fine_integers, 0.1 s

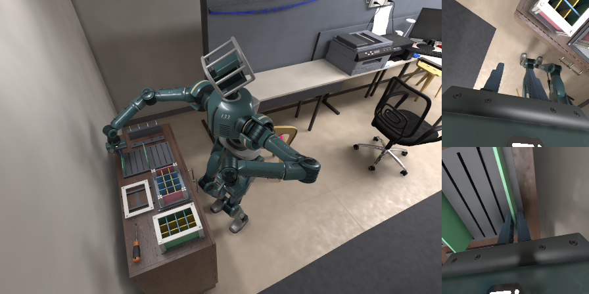R 559 -425 873, 0 0 -100, 94 -34 0, 9. L 349 330 1078, 0 0 -100, 0 -100 0, 44. Base. Camera 741 727 1975, -46 -52 -72, -75 67 -1
55859,-42512,87299,-25673,-18105,17,852,34912,32971,107814,31400,7,30,4376,0,0,0

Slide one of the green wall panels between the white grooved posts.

55853,-42524,87327,-25674,-18102,19,0,34912,32973,107819,31395,3,15,4376,-1,-20,-1
